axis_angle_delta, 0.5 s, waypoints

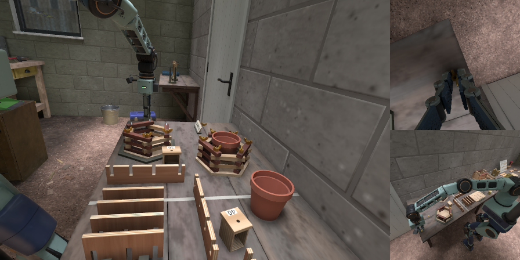R 303 621 24, 0 0 -100, 12 99 0, 12. Base. Camera 379 -252 334, 16 91 -38, 99 -14 8

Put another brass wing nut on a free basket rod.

position: -0.2 -1.5 9.6; rotation: 0.02 0.06 1.00 4.8; gripper: 0.6
base: 0.0 0.0 0.0
